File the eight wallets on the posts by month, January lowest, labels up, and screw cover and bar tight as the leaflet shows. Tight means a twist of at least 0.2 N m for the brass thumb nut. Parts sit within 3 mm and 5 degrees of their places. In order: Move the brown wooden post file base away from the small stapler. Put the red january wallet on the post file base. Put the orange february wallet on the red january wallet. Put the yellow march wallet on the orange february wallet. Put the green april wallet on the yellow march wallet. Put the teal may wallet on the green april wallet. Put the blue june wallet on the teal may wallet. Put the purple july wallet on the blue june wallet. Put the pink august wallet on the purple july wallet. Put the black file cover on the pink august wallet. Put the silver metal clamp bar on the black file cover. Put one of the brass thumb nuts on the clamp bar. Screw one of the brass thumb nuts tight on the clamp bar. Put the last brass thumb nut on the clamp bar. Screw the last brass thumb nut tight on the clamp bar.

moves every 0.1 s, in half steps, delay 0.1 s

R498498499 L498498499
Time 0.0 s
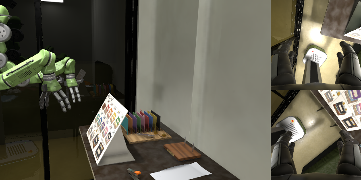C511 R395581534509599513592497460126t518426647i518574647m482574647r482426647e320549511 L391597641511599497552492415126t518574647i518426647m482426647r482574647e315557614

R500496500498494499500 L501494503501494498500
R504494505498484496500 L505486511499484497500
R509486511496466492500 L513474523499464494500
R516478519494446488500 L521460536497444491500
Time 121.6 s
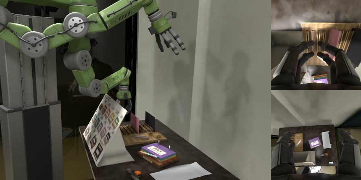C511 R537503512551583521530505405126t518426647i518574647m482574647r482426647e436482484 L480609612500600500594500534008t518512646i518488646m482488646r482512646e437557548

L501520498
L501522498
L501520498
L498514499t500498500i500502500m500502500r500498500
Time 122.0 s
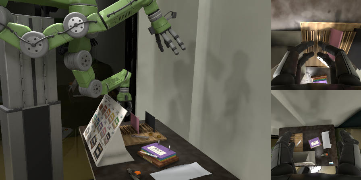C511 R537503512551583521530505405126t518426647i518574647m482574647r482426647e436482484 L481613612500600500594500535008t518512646i518488646m482488646r482512646e437557548

L497508501t500496500i500505500m500504500r500496500
Lt500496500m500505500
Lt500496500i500505500m500505500r500496500
Lt500496500i500504500m500505500r500496500
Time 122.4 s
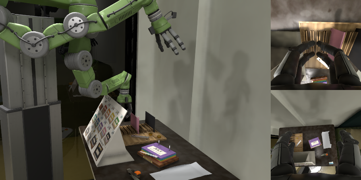C511 R537503512551583521530505405126t518426647i518574647m482574647r482426647e436482484 L481616612500600500594500535001t518508646i518492647m482491646r482509646e437558548

Lt500499500i500502500m500501500r500499500
Lt500492497i500512495m500511495r500489495
Lt500496498i500507497m500506497r500494497
L498492499t500494497i500509496m500509496r500491496
L499482494t500497498i500506497m500505498r500495498
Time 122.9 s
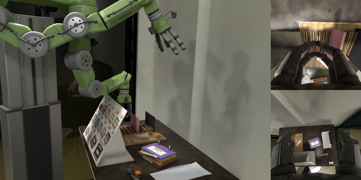C511 R537503512551583521530505405126t518426647i518574647m482574647r482426647e436482484 L481616611500600500594500535000t518506647i518494647m482494646r482507646e437558548

L504472481
L509464465i500505498r500496498
L518462442
L527462419501500498500t500497499m500504498
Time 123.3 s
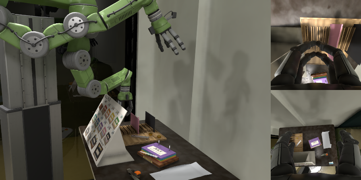C511 R537503512551583521530505405126t518426647i518574647m482574647r482426647e436482484 L483609606500600500594500535000t518507646i518494647m482494646r482507646e436557546

L532468401502500494500
L535474388501500491500i500504498
L541478387501500488500
L549480390502498487500
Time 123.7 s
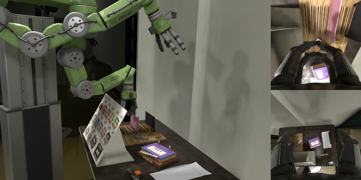C511 R537503512551583521530505405126t518426647i518574647m482574647r482426647e436482484 L492602582505600503594494535000t518507646i518494647m482494646r482507646e427557536

L560482398503498485500
L571482403503500485500
L579484406503500485500
L582484409502498482500
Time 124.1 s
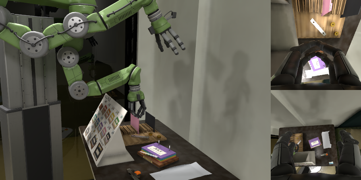C511 R537503512551583521530505405126t518426647i518574647m482574647r482426647e436482484 L504599563514599507592485535000t518507646i518494647m482494646r482507646e424557537

L581484407504496481500m500504498
L575486408506496480500r500496498
L566494407511492474500
L556500408514488466500t500498498
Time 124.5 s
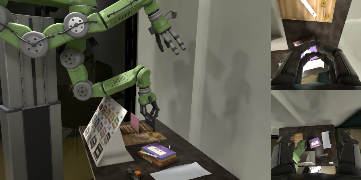C511 R538503512551583521530505405126t518426647i518574647m482574647r482426647e436482484 L522596544526596513588471536000t518507646i518494647m482494646r482507646e431559540

L546504408516484460500
L535510410518482456500i500504498
L519520416522484454500
L503528425524484454500m500503498
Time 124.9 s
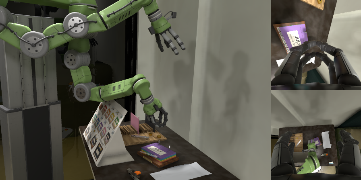C511 R537503512551583521530505405126t518426647i518574647m482574647r482426647e436482484 L532598525549582530571443540000t518507646i518494646m482494646r482507646e433561540

L482536434527486453500t500497499
L464540446529490454500
L452544460528492456500r500497499
L447546471528494456500
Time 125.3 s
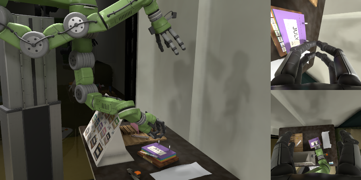C511 R537503512551583521530505405126t518426647i518574647m482574647r482426647e436482484 L528605513568553551544415531000t518507646i518494646m482494646r482507646e434562538

L446548483528498459500
L452548492525502464500
L464544499518502474500
L476536503512502482500t500498499
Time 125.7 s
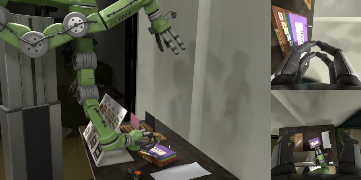C511 R537503512551583521530505405126t518426647i518574647m482574647r482426647e436482484 L518615510578521559517402513000t518507646i518494646m482494646r482507646e436563533

L488526504507502490500
L493516503
L496508502m500504499
hold
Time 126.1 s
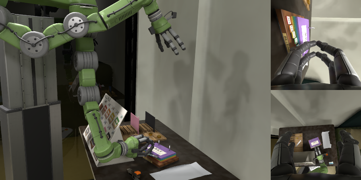C511 R537503512551583521530505405126t518426647i518574647m482574647r482426647e436482484 L516620511580513559510401508000t518507646i518494646m482494646r482507646e439563527

hold
hold
L504492498497498505500t500498499i500502499m500503499r500497499
L511482495491498513500t500502500i500498500m500498500r500501500
L519468494482498522500t500506500i500493500m500494500r500506500
